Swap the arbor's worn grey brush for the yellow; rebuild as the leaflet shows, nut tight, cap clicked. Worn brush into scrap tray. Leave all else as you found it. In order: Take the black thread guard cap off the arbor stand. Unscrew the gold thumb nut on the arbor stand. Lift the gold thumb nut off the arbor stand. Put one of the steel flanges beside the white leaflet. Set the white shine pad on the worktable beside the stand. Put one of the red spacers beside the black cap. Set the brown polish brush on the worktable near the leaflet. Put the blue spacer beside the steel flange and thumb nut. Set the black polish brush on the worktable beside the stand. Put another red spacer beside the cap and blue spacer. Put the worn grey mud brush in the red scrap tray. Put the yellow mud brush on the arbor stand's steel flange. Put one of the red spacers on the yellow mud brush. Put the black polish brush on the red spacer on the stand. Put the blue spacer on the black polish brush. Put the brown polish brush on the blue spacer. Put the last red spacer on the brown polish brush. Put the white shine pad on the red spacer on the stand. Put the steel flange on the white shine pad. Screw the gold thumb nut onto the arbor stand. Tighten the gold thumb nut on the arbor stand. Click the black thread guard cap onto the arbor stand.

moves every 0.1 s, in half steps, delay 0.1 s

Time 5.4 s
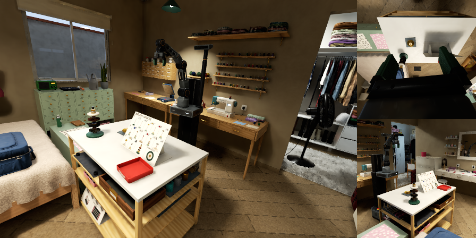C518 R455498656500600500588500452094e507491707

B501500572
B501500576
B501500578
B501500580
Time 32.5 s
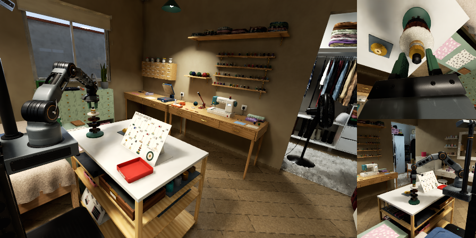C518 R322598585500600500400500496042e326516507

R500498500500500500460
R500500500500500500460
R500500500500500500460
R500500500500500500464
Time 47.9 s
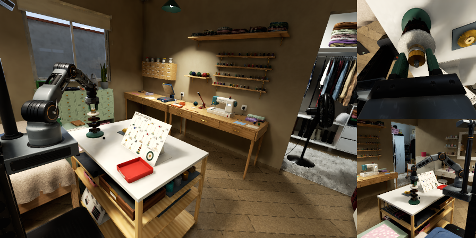C518 R322603585500600500580500560042e326518508

R500500500500562500500
hold
hold
R500500500500500500460
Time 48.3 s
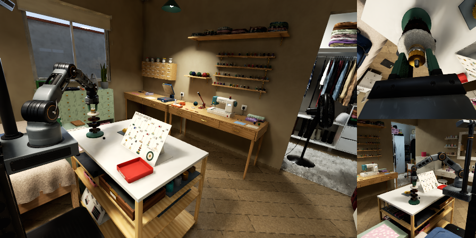C518 R322603585500600500596500526042e326518508

R500500500500500500460
R500498500500500500460
R500498500500500500460
hold
hold
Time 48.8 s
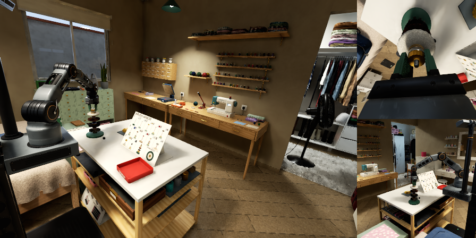C518 R322603585500600500597500526035e326518508

R500498500500492500500
R500498500500454500500
R500498500500412500500
R500498500500394500500
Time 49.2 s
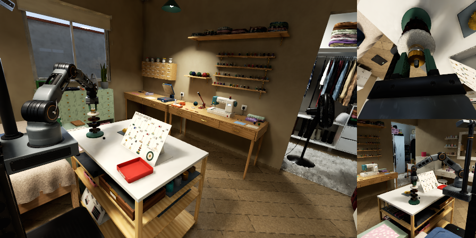C518 R322603585500600500587500549035e326518508

R500498500500392500500
R500498500500392500500
R500498500500392500500
R500498500500392500500
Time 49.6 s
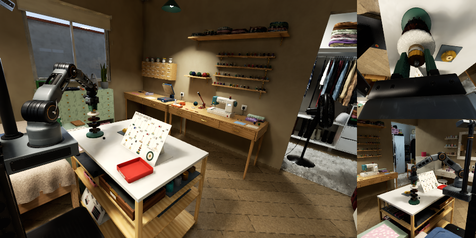C518 R322603585500600500522500598035e326518508

R500498500500392500500
R500498500500392498500
R500498500500392498500
R500498500500392500500
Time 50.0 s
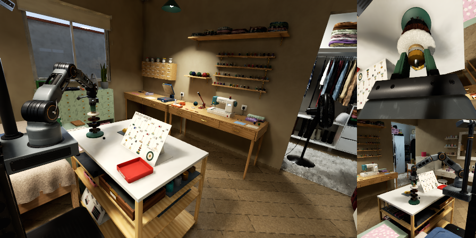C518 R322603585500600500443500582035e326518508

R500498500500392500500
R500498500500392500500
R500498500500392498500
R500498500500392498500
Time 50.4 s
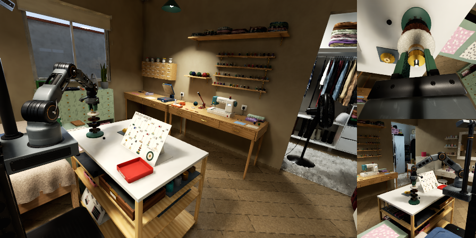C518 R322603585500600500401500513035e326518508

R500498500500392498500
R500498500500392498500
R500498500500392500500
R500498500500392498500
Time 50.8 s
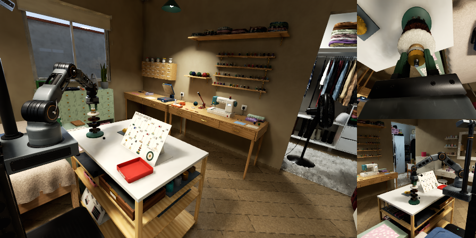C518 R322603585500600500424500435034e326518508

R500498500500392498500
R500498500500392498500
R500498500500392498500
R500498500500390498500
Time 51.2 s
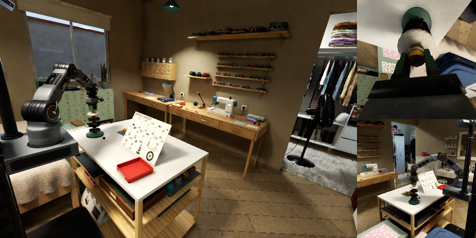C518 R322603585500600500497500400034e326518508

R500498500500392498500
R500498500500392500500
R500498500500392500500
R500498500500392500500
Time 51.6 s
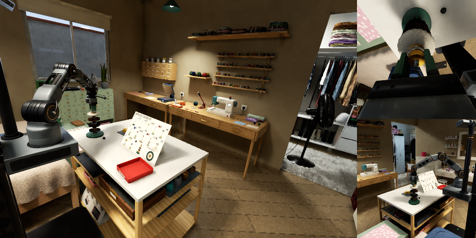C518 R322603585500600500572500431034e326518508

R500498500500398500500
R500500500500438500500
R500500500500480500500
hold
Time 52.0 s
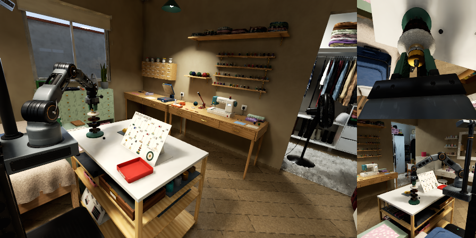C518 R322603585500600500599500483034e326518508

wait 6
R500502500500500500510
R500502500500500500508
hold
hold
hold
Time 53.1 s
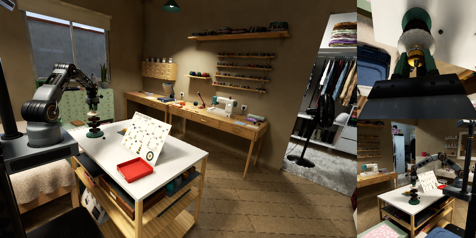C518 R322603585500600500599500483036e326518508

R500500500
R500498500500524500500
R500498500500570500500
R500500500500600500500
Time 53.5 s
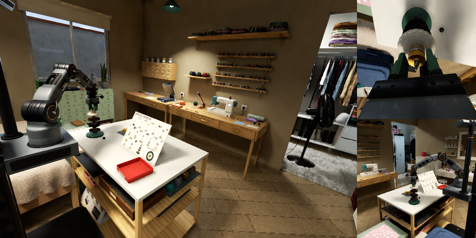C518 R322603585500600500595500468042e326518508

R500500500500606500500
R500500500500608500500
R500500500500608500500
R500500500500608500500
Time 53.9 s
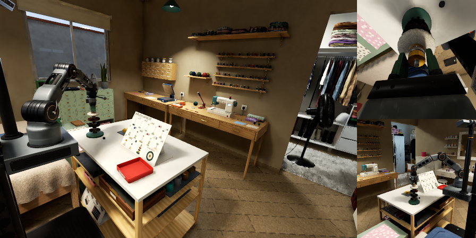C518 R322603585500600500541500409042e326518508

R500500500500608500500
R500500500500608500500
R500500500500608500500
R500500500500608500500
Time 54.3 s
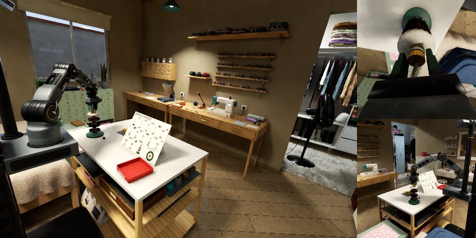C518 R322603585500600500460500408042e326518508

R500500500500608500500
R500498500500608500500
R500498500500608500500
R500500500502608500500
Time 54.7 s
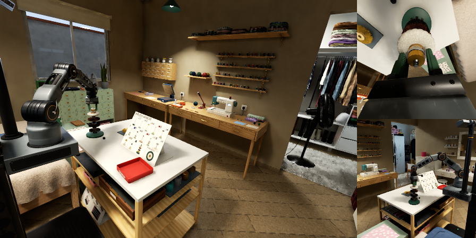C518 R322603585500600500405500468042e325518508

R500500498502608500500
R500500498500608502500
R502500500500608502500
R502500500500608500500
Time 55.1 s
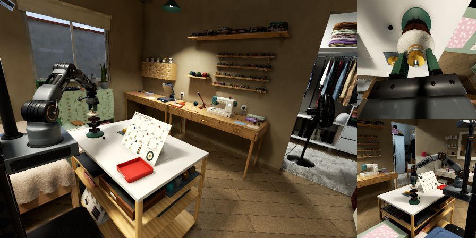C518 R322603585500600500413500549042e326518508

R500500500500608500500
R500500500500608500500
R500500500500608500500
R500500500502608500500
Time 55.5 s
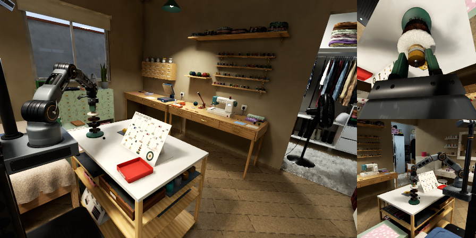C518 R322603585500600499478501598042e326518508

R500500500502608500500
R500498500500608502500
R500500500500608502500
R500500500500608500500
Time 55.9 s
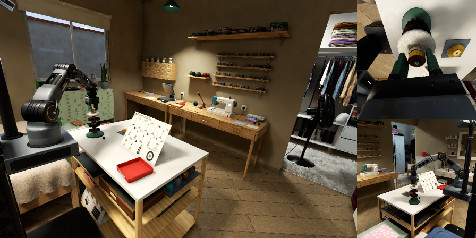C518 R322603585500600500558500582042e326518508

R500500500500608500500
R500500500500582500500
R500500500500538500500
hold
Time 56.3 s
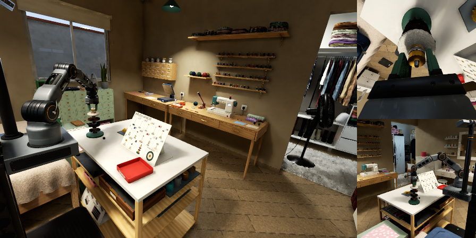C518 R322603585500600500596500527042e326518508

hold
R500500500500500500460
R500500500500500500460
R500500500500498500460
R500498498500500500461
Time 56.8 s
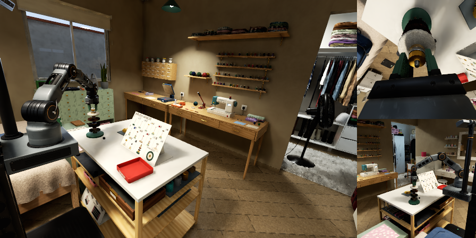C518 R322603585500600500597500526036e326518508

R500498498500500500500
hold
R500498498500474500500
R500498498500430500500
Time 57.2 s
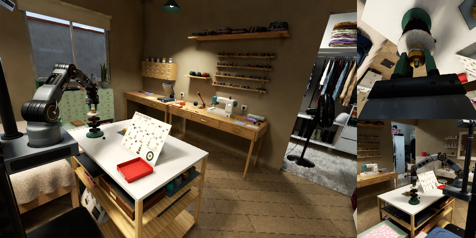C518 R322603585500600500596500529035e326518508

R500498498500402500500
R500498498500394500500
R500498498500392500500
R500498500500390500500
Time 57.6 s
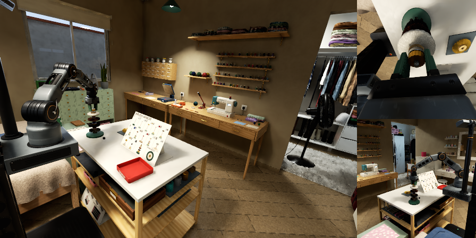C518 R322603585500600500552500586035e326518508

R500498500500390500500
R500498500500392498500
R500498500500392498500
R500498500500392500500
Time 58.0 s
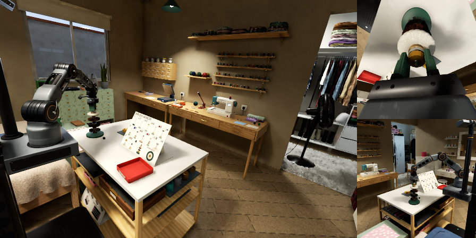C518 R322603585500600500471500596035e326518508

R500498500500392500500
R500498500500392500500
R500498500500392500500
R500498500500392500500
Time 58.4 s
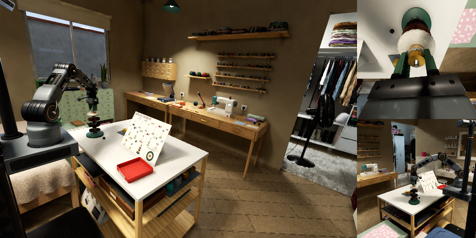C518 R322603585500600500409500542035e326518508

R500498500500392500500
R500498500500392500500
R498498500500392498500
R498498500500392498500
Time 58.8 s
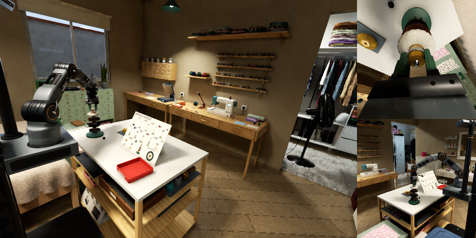C518 R322603585500600500408500461035e326518508

R498498500500392498500
R498498500500392500500
R498498500500390500500
R498498500500390500500
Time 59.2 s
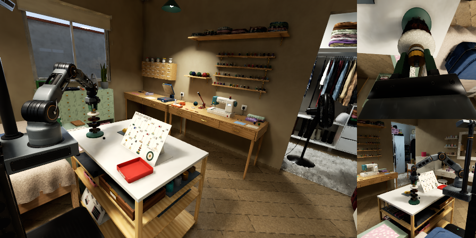C518 R322603585500600500467500406035e326518508

R498498500500392500500
R498498500500392500500
R498498500500392498500
R498498500500392498500
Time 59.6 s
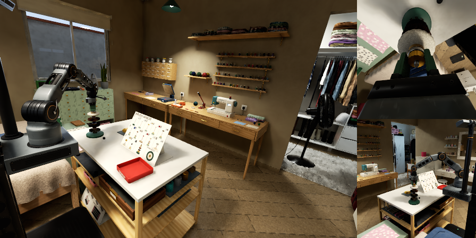C518 R322602585500600500548500412035e326518508

R498498500500392500500
R498498498500392500500
R498498498500416500500
R498498498500462500500
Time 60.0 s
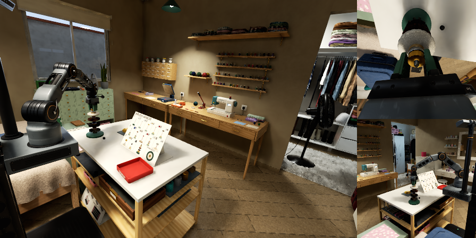C518 R322602585500600500597500474035e326518508

R498498498500492500500
hold
hold
R498498498500500500510
R498498498500500500507
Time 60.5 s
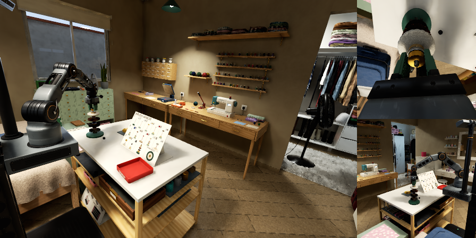C518 R322602585500600500599500483035e326518508

hold
R500500498
R502502500498526500500
R502502500498570500500
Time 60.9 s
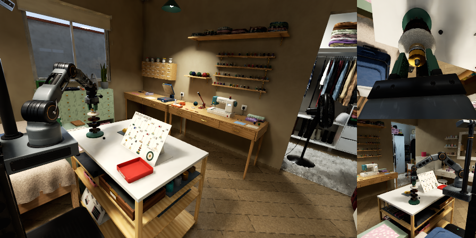C518 R322602585500600500598500481042e325517508

R500500500500598500500
R500500500502608500500
R500500500502608500500
R500500500500608502500
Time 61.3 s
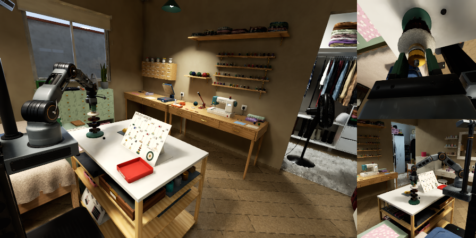C518 R322602585500600500559500419042e325518508

R500500500500608502500
R500500500500608500500
R500498500500608500500
R500498500500608500500
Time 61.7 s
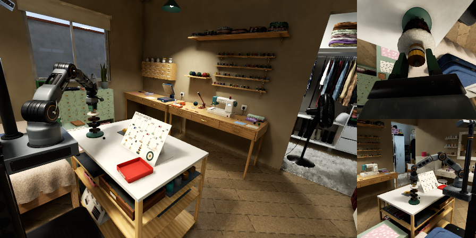C518 R322602585500600500480500402042e326518508

R502500500500608500500
R500500500500608502500
R500500500500608502500
R500500500500608500500
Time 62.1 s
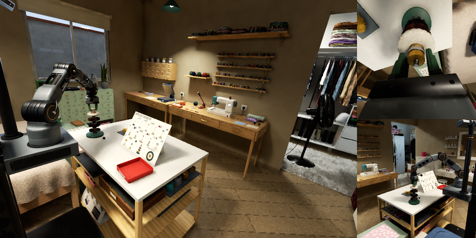C518 R322602585500600500414500449042e326518508

R500500500500608500500
R500500500500608500500
R500500498500608500500
R500500500500608500500
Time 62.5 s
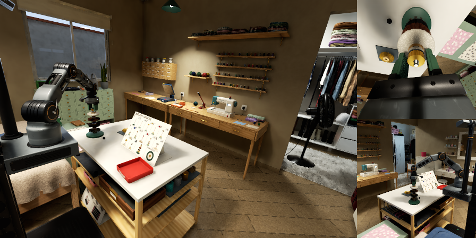C518 R322602585500600500405500530042e326518508

R500498500500608500500
R500500500502608502500
R500500500502608500500
R502500500500608500500
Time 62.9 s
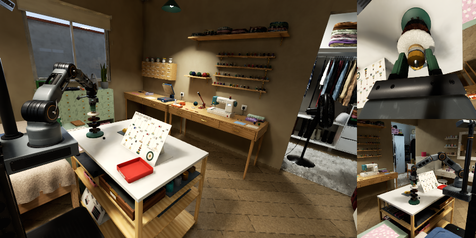C518 R322602585500600500458500591042e326518508

R500500500500608502500
R500500500500608502500
R500498498500608500500
R500500500500608500500
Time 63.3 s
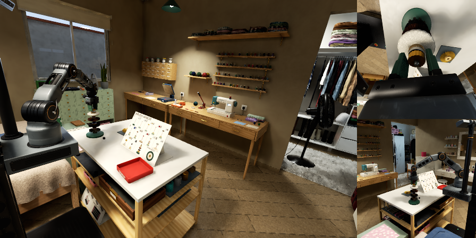C518 R322602585500600500539500592042e326518508

R500500500500608500500
R500500500500608500500
R500500500500582500500
R500500500500538500500
